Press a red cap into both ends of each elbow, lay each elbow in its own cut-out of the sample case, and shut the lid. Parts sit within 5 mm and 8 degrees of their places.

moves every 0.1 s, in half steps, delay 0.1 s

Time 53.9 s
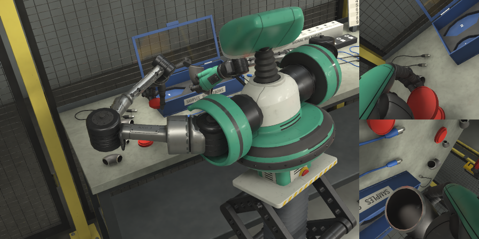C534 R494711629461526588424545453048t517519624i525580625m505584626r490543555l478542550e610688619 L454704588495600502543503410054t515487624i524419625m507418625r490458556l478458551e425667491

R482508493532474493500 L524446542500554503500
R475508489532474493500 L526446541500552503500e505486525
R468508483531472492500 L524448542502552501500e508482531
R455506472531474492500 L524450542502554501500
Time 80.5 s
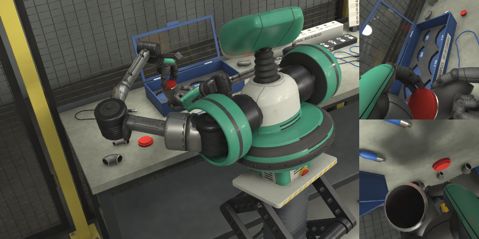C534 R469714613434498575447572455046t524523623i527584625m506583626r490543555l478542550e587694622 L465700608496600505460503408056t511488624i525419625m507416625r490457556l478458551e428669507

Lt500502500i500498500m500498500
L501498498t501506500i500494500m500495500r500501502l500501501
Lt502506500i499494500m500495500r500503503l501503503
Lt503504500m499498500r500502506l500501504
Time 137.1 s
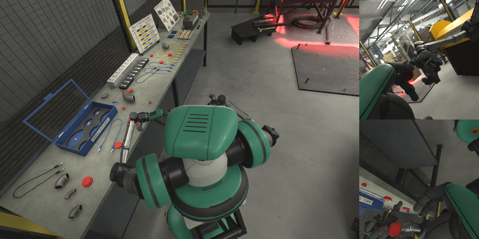C550 R495707433405474483480593469042t515518624i523575625m506575625r490540566l478539559e599708383 L463713423566575504428564475061t515481625i522376615m504433625r487376617l479461560e405706338

Li497500500r502501500
B502498502
Li497499499 B506494507
B512490514
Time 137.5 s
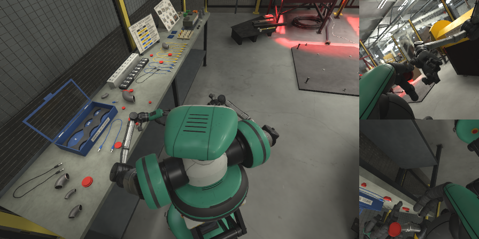C550 R495707433405474482481593469042t515518624i523575625m506575625r490540566l478539559e599708384 L463713423565575504428564475062t515481625i522375615m504433625r486377617l479461560e405706338

L502502504 B517485520
B522480526
Lr503501501 B527476532
Li498497498 B532473536
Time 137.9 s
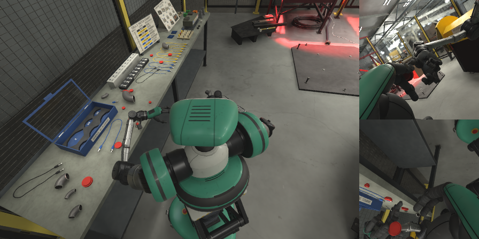C550 R491707442406474476483593467042t515518624i523575625m506575625r490540566l478539559e599708397 L460713430565576509430564470061t515481625i522377615m504433625r486377617l479461560e407706340

B535470540
Li497497498r502501500 B538468544
R500500502 Li497500500r502500499 B541466547
Li498502501r502498499 B543464549
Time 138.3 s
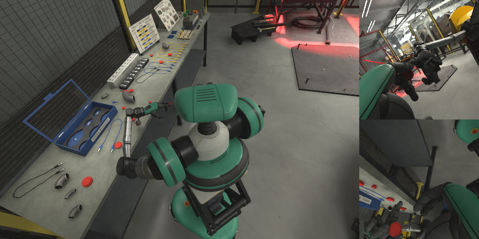C550 R482707458410474465487593466042t515518624i523575625m506575625r490540566l478539559e595708425 L453713442563576517434564461063t515481625i522373613m504433625r487379619l479461560e411706346

Li498503502r502497498 B543463550
B543464550
Li498501500r502501500 B543464549
Lr502497498 B541465547
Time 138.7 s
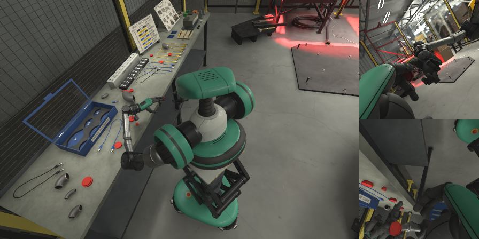C550 R467707477417474450493593464042t515518624i523575625m506575625r490540566l478539559e582708468 L441713457560576527441564451062t515481625i522376615m504433625r487381620l479461560e416706357

Lr502494496 B539467544
B536470541
Li498496497r503496497 B532472537
Li498495496r503497498 B528476533
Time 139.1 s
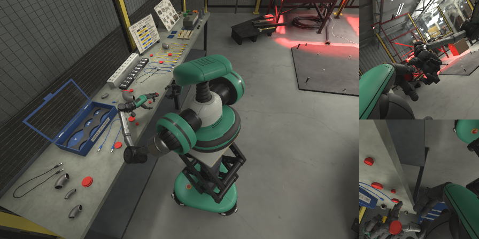C550 R454707491424474440497593463042t515518624i523575625m506575625r490540566l478539559e569708495 L430713467556576534448564444060t515481625i522379617m504433625r487379618l479461560e419706364

Lr503498498 B524480527
Li497495497 B518484521
Lr502498498 B513488515
Li497498499r502496497 B507493509
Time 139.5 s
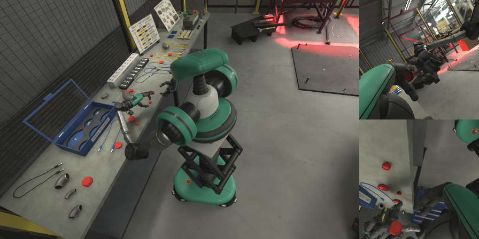C550 R446707497428474435500593463042t515518624i523575625m506575625r490540566l478539559e561708509 L424713472554576537452564440062t515481625i521374613m504433625r488381620l479461560e419706368

Li498502501r501493496
Li499503502r501492495 B501499501
B502499501
Li498497498r502499499 B502498502
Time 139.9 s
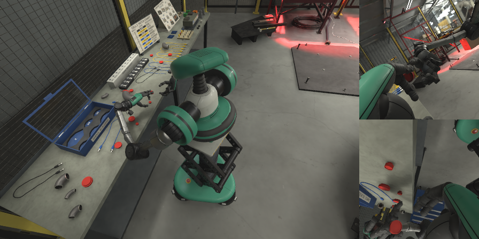C550 R445706497429474435500593463042t515518624i523575625m506575625r490540566l478539559e560708510 L423713472553575538452564440061t515481625i521377616m504433625r487375616l479461560e419706369

Li498497498r502502501 B502498503
Li498498499r501502501 B503497504
Li498501501r501497498 B504496505
Li499505503r501499499 B505495506
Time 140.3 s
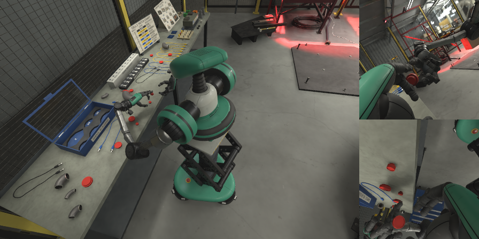C550 R444707498429474434501593463042t515518624i523575625m506575625r490540566l478539559e558708513 L422713473553576539453564440062t515481625i519375614m504433625r488380619l479461560e420706369

B506495507
B506495507
B506494508
B507494508
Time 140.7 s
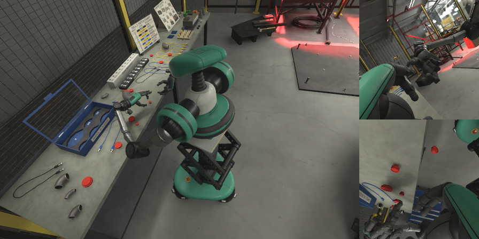C550 R441707500431474433501593463042t515518624i523575625m506575625r490540566l478539559e556708516 L420713474552576540454564439058t515481625i519382618m504433625r489383621l479461560e420706370

B508493509
B508493509
B508493509
B508493509
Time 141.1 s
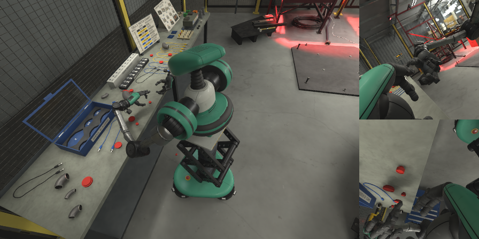C550 R438707502433474431502593463042t515518624i523575625m506575625r490540566l478539559e551708522 L417713476551576541456564437058t515481625i519382618m504433625r489383621l479461560e420706372

B508492510
B508493510
B508493509
B508493509
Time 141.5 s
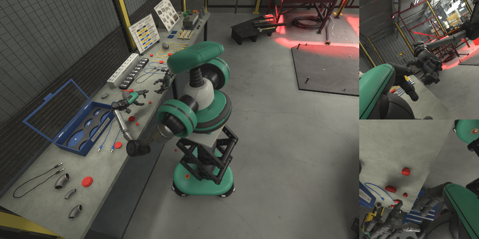C550 R434707504435474429503593463042t515518624i523575625m506575625r490540566l478539559e547708528 L415713478550576543457564436058t515481625i519382618m504433625r489383621l479461560e420706374

B507493509
B507494509
B507494508
B507494507
